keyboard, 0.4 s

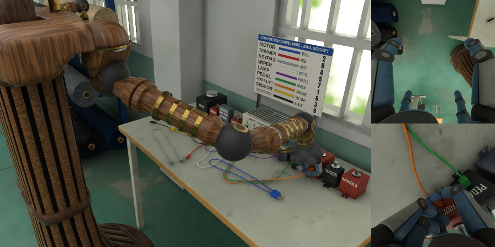R 505 803 1105, 27 94 20, 77 -34 54, 0, tips 0 33 125, 9 -6 162, -1 -29 69, -9 -5 163. L -581 477 1860, 0 100 0, 99 0 -14, 195, tips 0 110 179, 110 0 179, 0 -110 179, -110 0 179. Base. Camera 1640, -1 45 89, 100 2 0

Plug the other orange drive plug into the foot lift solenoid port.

R> index 8 2 5 ring -8 2 5 B 0 0 -0.1
